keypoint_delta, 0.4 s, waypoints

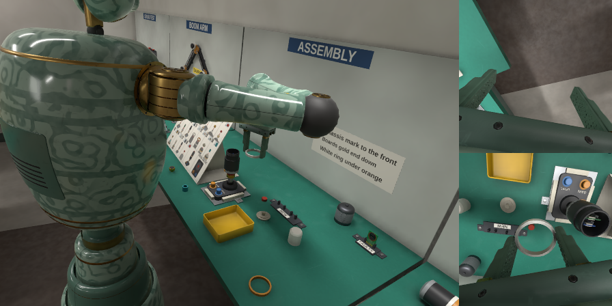R 113 408 866, 0 100 0, -78 0 63, 57. L -489 443 1256, -1 100 0, -99 -1 10, 110. Base. Camera 623, 3 44 90, 100 -8 0

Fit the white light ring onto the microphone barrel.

R441512564506500525492499482 L500500500500500501500500501 B500500500
